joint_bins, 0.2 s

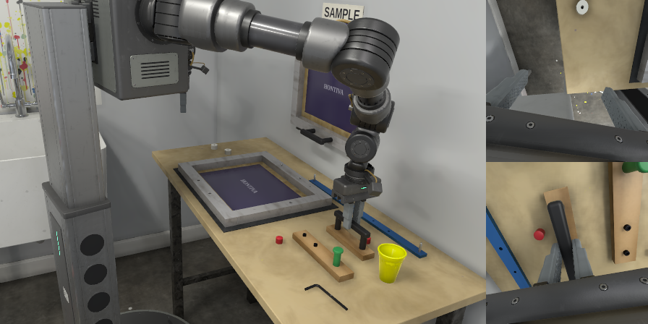R joints 81 64 -122 97 -51 -8 42, 411 -493 59, 0 0 -100, -98 19 0, 17. L joints 78 55 -92 124 -84 -12 129, 400 341 172, 0 0 -100, -50 -87 0, 110. Torso joints 876. Base. Camera -388 -1095 602, 56 74 -37, 81 -59 3

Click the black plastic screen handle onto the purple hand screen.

136 128 120 131 129 129 131 0 128 128 128 128 128 128 128 255 128 128 128 128
